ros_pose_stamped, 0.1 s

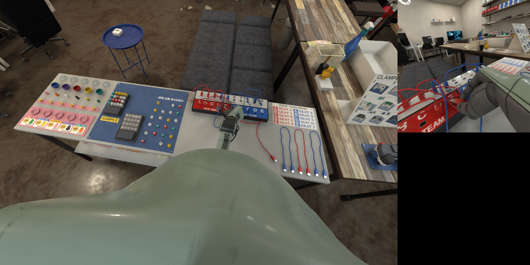R 702 -31 61, 54 40 -74, 65 -76 7, 0, tips 19 44 148, 22 70 150, 8 54 76, -13 51 67. Base. Camera 93 14 876, 45 11 -88, 23 -97 0
pose: {position: {x: 0.7016, y: -0.0308, z: 0.0613}, orientation: {x: -0.872, y: -0.334, z: -0.346, w: 0.094}}
gripper: {position: 0.0000}
thumb: {thumb_x: 0.0193, thumb_y: 0.0438, thumb_z: 0.1484}
index: {index_x: 0.0216, index_y: 0.0701, index_z: 0.1505}
middle: {middle_x: 0.0082, middle_y: 0.0539, middle_z: 0.0761}
ring: {ring_x: -0.0133, ring_y: 0.0514, ring_z: 0.0671}
base: {forward: 0.0000, left: 0.0000, turn_left: 0.000}

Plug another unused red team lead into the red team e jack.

pose: {position: {x: 0.7022, y: -0.0299, z: 0.0786}, orientation: {x: -0.873, y: -0.360, z: -0.323, w: 0.067}}
gripper: {position: 0.0003}
thumb: {thumb_x: 0.0208, thumb_y: 0.0583, thumb_z: 0.1439}
index: {index_x: 0.0241, index_y: 0.0536, index_z: 0.1450}
middle: {middle_x: 0.0081, middle_y: 0.0540, middle_z: 0.0756}
ring: {ring_x: -0.0134, ring_y: 0.0514, ring_z: 0.0670}
